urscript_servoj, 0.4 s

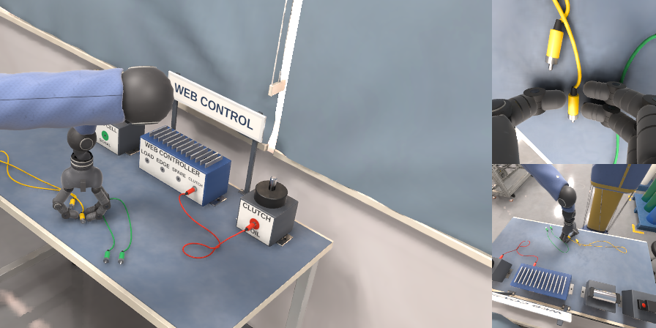R joints 100 39 -125 120 -61 -6 -164, 611 -211 823, -1 -1 -100, 87 -49 -1, 19, tips 0 -21 158, 15 21 160, -15 20 160. Torso joints 728. Camera -152 -1418 1925, 66 54 -52, 69 -71 13
servoj([1.7533, 0.6823, -2.1902, 2.0942, -1.0732, -0.1116, -2.8621])
rq_move(223)
set_thumb([0.000, -0.021, 0.158])
set_index([0.015, 0.021, 0.160])
set_middle([-0.015, 0.020, 0.160])
set_torso([0.728])

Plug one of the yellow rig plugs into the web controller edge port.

servoj([1.7508, 0.6830, -2.1903, 2.0926, -1.0707, -0.1149, -2.8640])
rq_move(238)
set_thumb([0.000, -0.016, 0.158])
set_index([0.015, 0.016, 0.160])
set_middle([-0.015, 0.015, 0.160])
